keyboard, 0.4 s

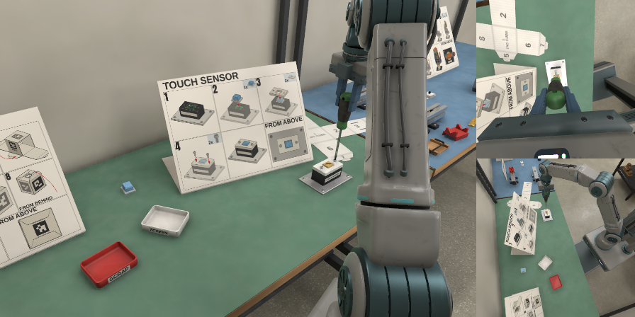R 285 409 902, -2 100 -1, 59 1 -81, 31. Base. Camera 636, 1 54 84, 100 -2 0

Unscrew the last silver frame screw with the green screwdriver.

> q45 x5
